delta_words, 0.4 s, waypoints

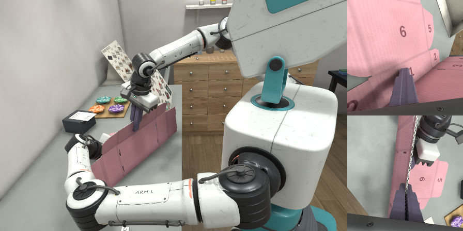R -167 442 732, -26 95 17, -78 -31 54, 3. L -221 605 750, 42 70 58, 44 -72 55, 0. Base. Camera 625, -2 48 88, 100 4 0

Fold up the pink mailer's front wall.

R left 2 down 2 away 3 tipaway 1 cw 1 tipleft 1 close 2 L left 53 up 38 near 60 tipaway 8 cw 5 tipleft 4 open 22 B500500500
